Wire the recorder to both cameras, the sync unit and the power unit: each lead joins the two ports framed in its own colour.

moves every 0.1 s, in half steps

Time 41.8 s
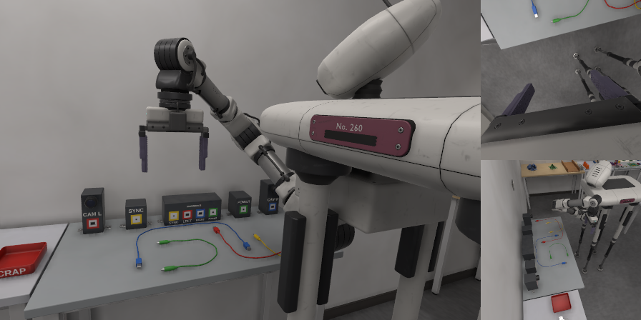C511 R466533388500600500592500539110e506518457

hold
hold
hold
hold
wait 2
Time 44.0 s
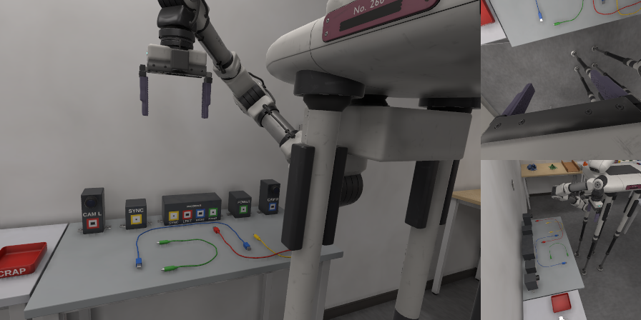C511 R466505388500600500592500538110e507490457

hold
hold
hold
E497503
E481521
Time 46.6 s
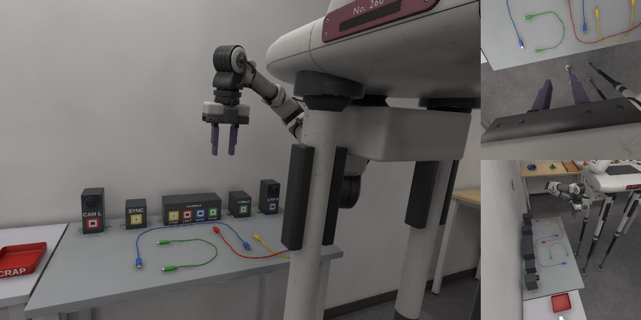C511 R491530423496600508592500540029e548502481

R558558580508498503500e634526509
R558556580508498503500e637524496
R556558579508498503500e644516479
R556558579508498503500e642518468
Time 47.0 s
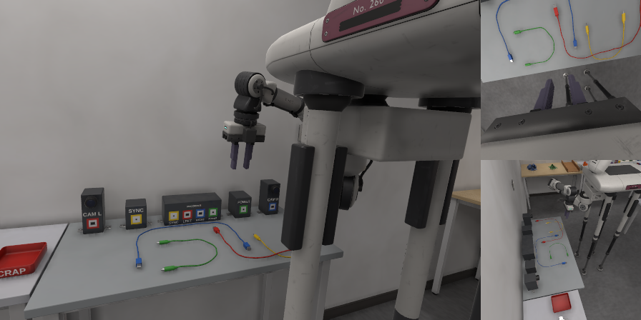C511 R502542439493599513591501542029e576507480

R558558580509498504500e634524457
R556558579509498504500e621538457
R556558579509498504500e613538447
R556556579509498504500e602548446
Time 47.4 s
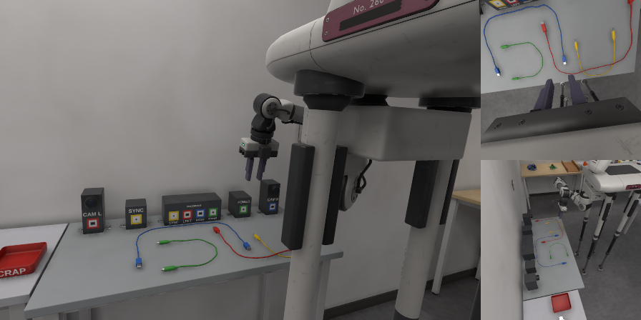C511 R514554456490598519590501543029e602514472

R558556580510500503500e591564450
R556558579509500504500e577580452
R556558579508498503500e573580447
R556558579508498503500
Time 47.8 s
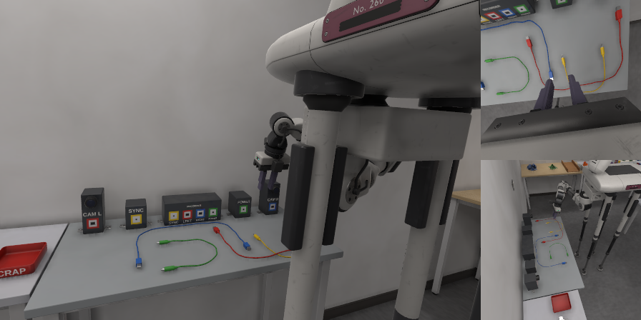C511 R526566472487596524590501544029e620529461

R555558580509498504500
R554558579509498504500
R555558580509498504500
R555558580508500503500
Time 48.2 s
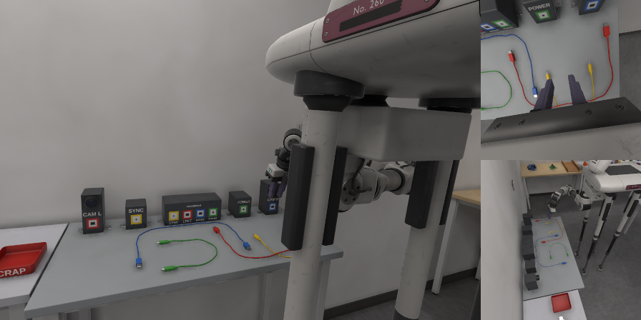C511 R537578488484594530589501546029e631543448

R555558580508500503500
R555558580508500503500
R557558581508500503500
R555558580506500502500
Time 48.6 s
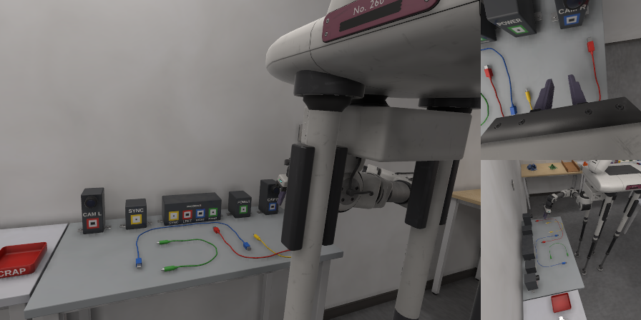C511 R549590505482592534589501546029e635553438

R554558579506498502500e500540480
R552556575506498502500
R548552570
R537542554
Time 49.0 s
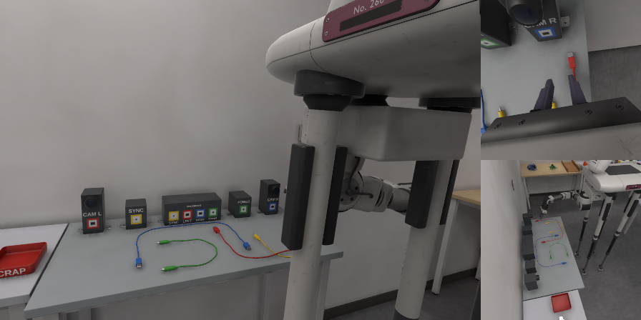C511 R559601519480591536588500547029e635560435

R523528537502500501500
R510514517
hold
hold
hold
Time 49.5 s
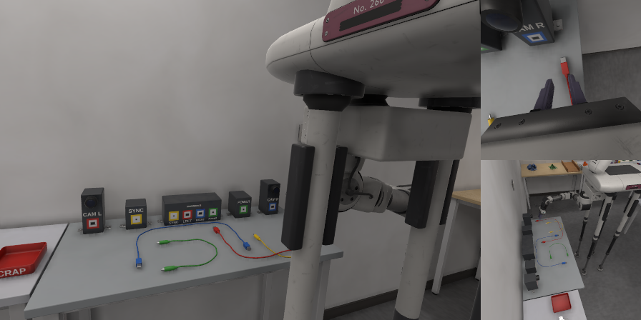C511 R561604523480591537588500547029e635562435

hold
R501506513
R500514527
R498534533503500500500
R496550532e485528514
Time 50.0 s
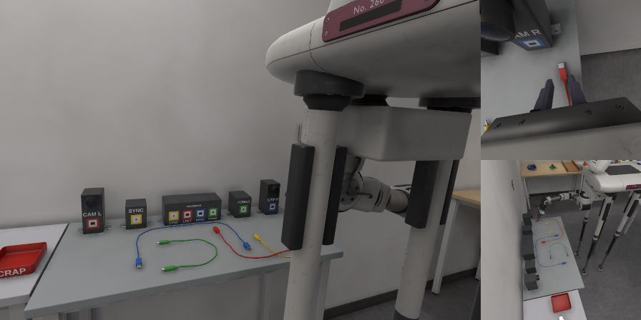C511 R561607527480590538588500547029e633563437

R497550520e487530508
R497536510
R498518503
hold
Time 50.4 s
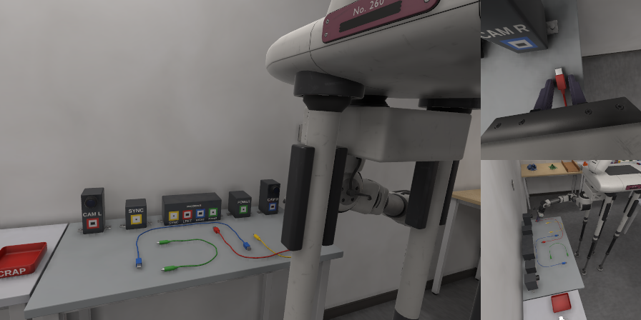C511 R560615530480590538588500547029e631567439

hold
R500500500500500500471
hold
hold
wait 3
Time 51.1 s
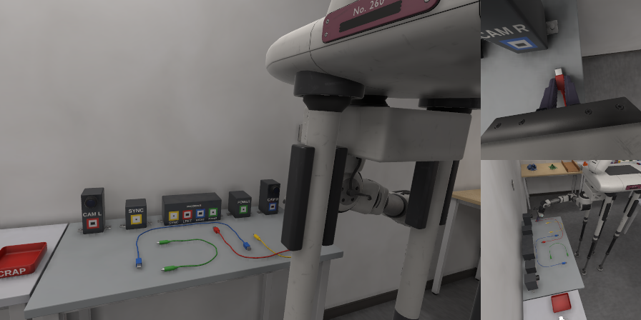C511 R560615530480590538588500547015e631567439

hold
hold
R500484500
R498464499
R489440495
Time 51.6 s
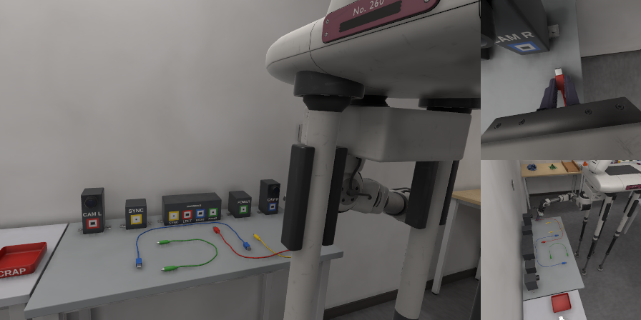C511 R560610530480590538588500547015e632565439

R474426488
R443436476500502500500e490474530
R416460466e478490541
R400484461500504500500e468498551
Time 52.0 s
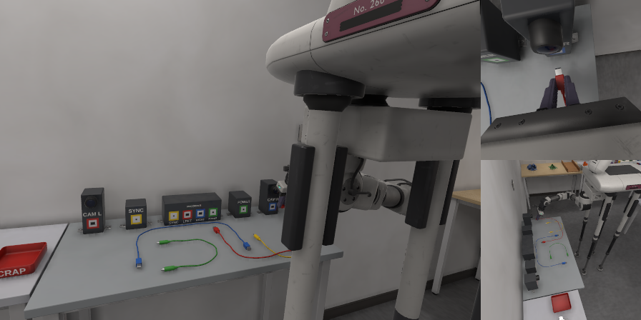C511 R547599524481590539589500546015e630560445

R396494459e463500554
R396502456499504502500e455502558
R396502456e448504561
R396502459500502500500e440504565
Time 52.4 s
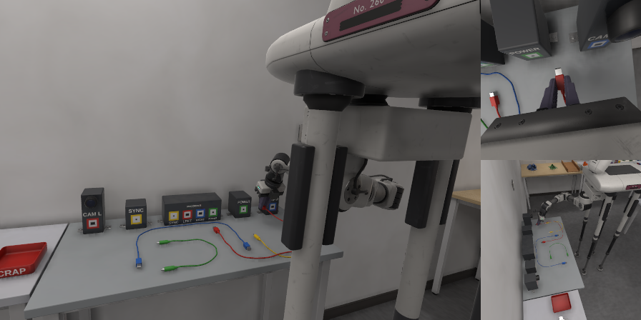C511 R526599516481590539590500544015e621560456

R396502456500502500500e431504566
R396502456500504500500e424502566
R398502457499504502500e417502563
R396502459499504502500e411502561
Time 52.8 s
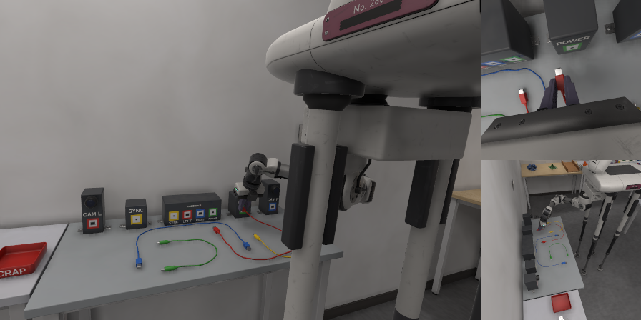C511 R505600507482590539591500541015e606561470

R396502459e404506556
R395500457500502500500e397502553
R398500457500504500500e391498547
R398502457e387500539
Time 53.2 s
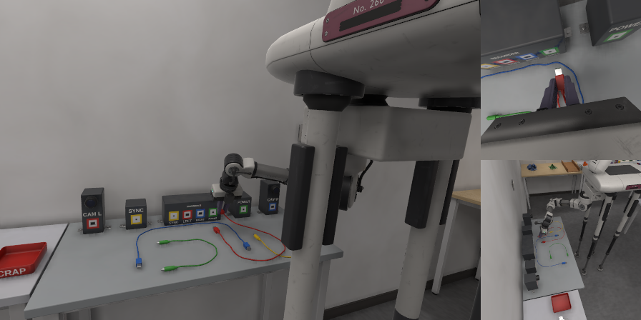C511 R483600498483590539592500539015e586561481

R396504459500502500500e386504530
R396510463500502500500e385504522
R399516473e391504514
R417528491500502500500
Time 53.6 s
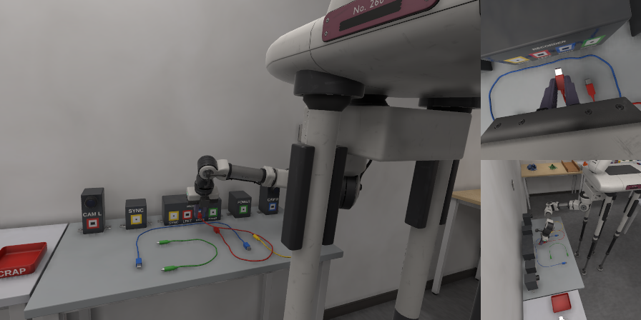C511 R462602491484591539593500537015e562561486

R438532509
R464524518
R481512519
hold
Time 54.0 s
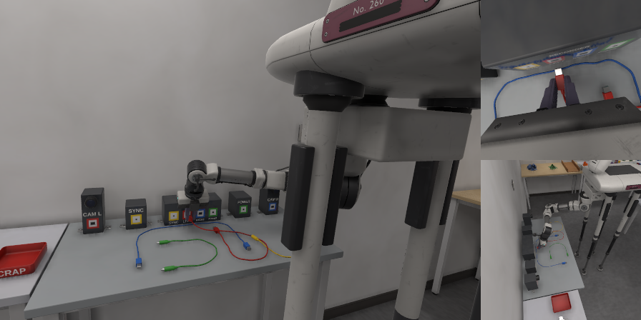C511 R455607494484591539593500537015e554562486

R498500503
hold
hold
hold
R496500505
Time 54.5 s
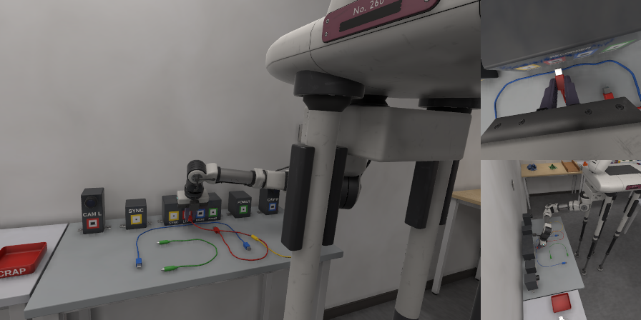C511 R455607494484591539593500537015e554562486

R492500511
R492500514
R493500512
R495500514
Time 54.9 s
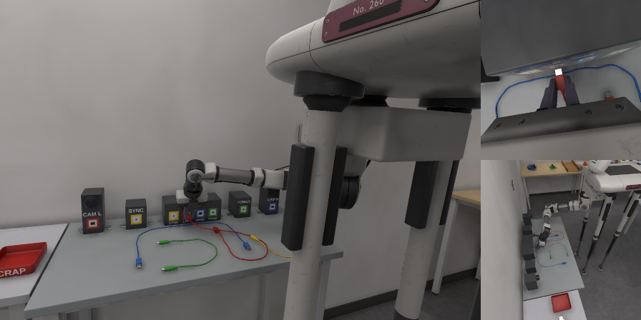C511 R454607497484591539593500537015e553562486

R494500515
R493500517
R493500520
R492500524
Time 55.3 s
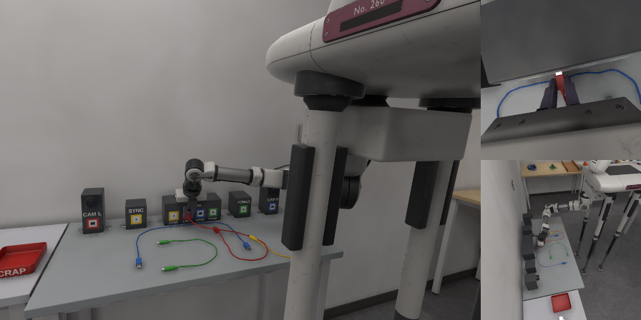C511 R453607499485591539593500537015e552561486

R490500527
R491500526
R493500520e501506498
R496500512
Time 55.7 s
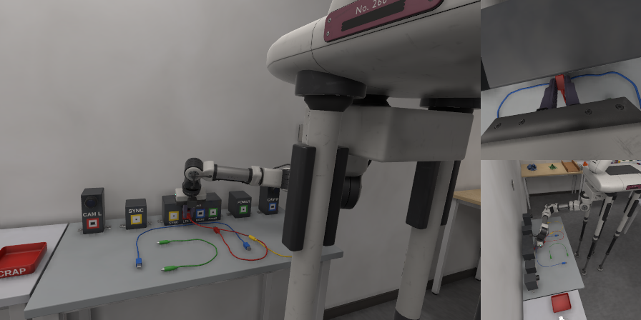C511 R452607500485591538593500537015e551561486

R498500506
R502500501
R502500497
R502500497
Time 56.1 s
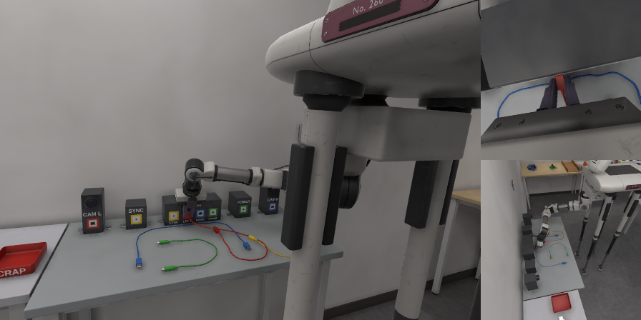C511 R452607500484591539593500537015e552562486

hold
hold
R502500497500500500514
hold
hold
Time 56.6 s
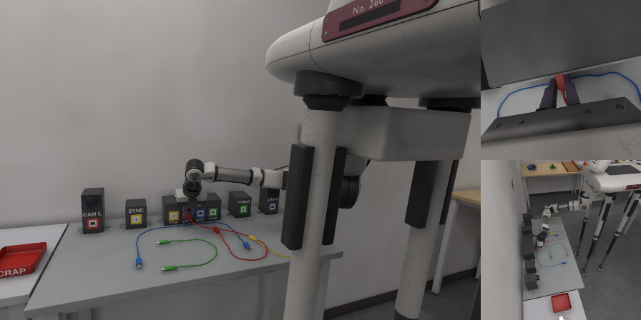C511 R452607500484590540593500537023e552562486

hold
hold
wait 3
E498493
E495476
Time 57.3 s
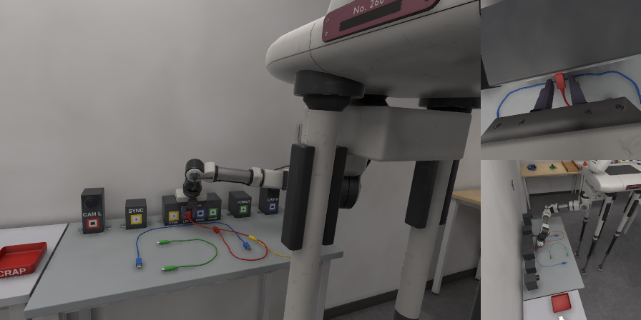C511 R453607500484590540593500537029e552562486

E491458
E491453
hold
hold
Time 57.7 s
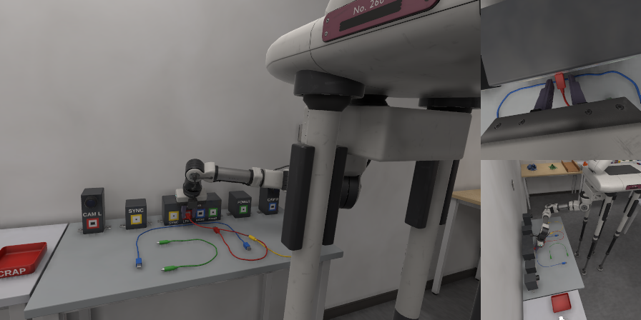C511 R453607500484590540593500537029e552562486

hold
hold
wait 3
R506486492
R514470483498500499500
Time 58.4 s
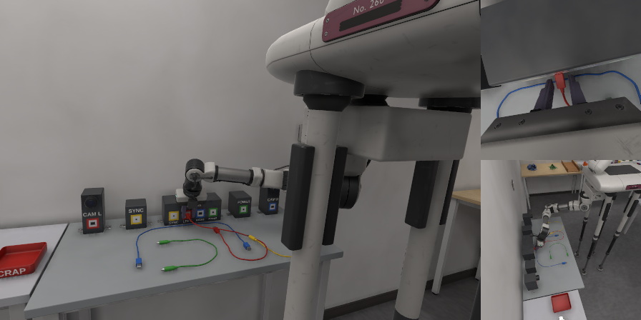C511 R453606499484590540593500537029e552561486

R535458470492498497500
R559458463485494494500e545492501
R587474460478492490500e570504497
R603496461473490486500e579512491
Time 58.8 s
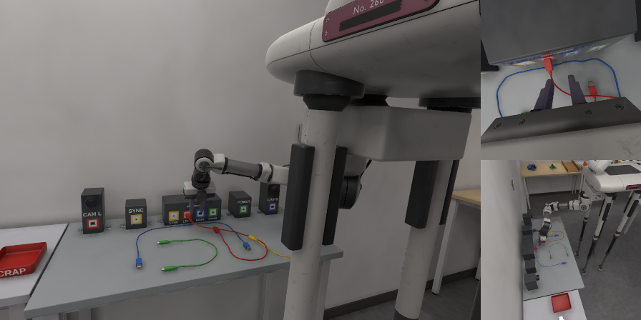C511 R464598492486594531592500540029e561560486

R602516463473490486500e584498490
R588528466475490488500e579484491
R567530473482494490500
R544524482489496495500
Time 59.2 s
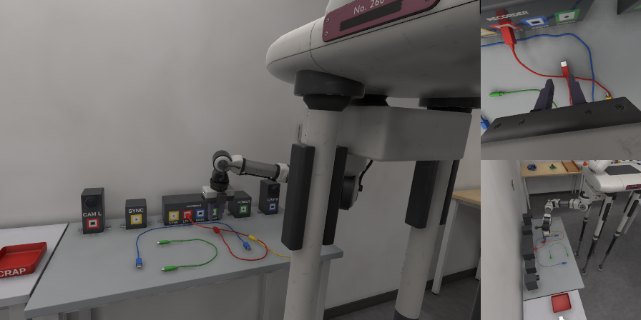C511 R482603486492599515589500546029e576559484

R521514490
R508506496
hold
hold
